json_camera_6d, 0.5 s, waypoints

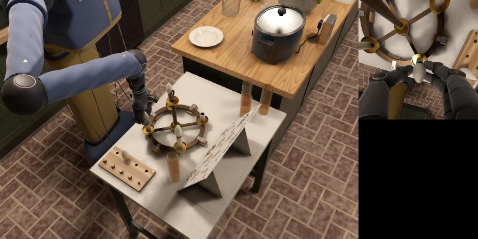R -156 -12 1490, 8 62 78, -37 75 -55, 21, tips 0 -22 176, 15 21 177, -15 22 178. Base. Camera 1255, -7 -64 -77
{"arm": {"position": [-0.156, -0.012, 1.490], "rotation": [0.926, 0.242, -0.289, -0.368, 0.748, -0.552], "gripper": 0.021, "thumb": [0.000, -0.022, 0.176], "index": [0.015, 0.021, 0.177], "middle": [-0.015, 0.022, 0.178]}, "base": [0.000, 0.000, 0.000]}

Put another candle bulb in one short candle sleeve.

{"arm": {"position": [-0.154, -0.010, 1.492], "rotation": [0.225, 0.735, -0.640, -0.969, 0.240, -0.065], "gripper": 0.006, "thumb": [0.000, -0.014, 0.173], "index": [0.015, 0.014, 0.175], "middle": [-0.015, 0.015, 0.175]}, "base": [0.000, 0.000, 0.000]}
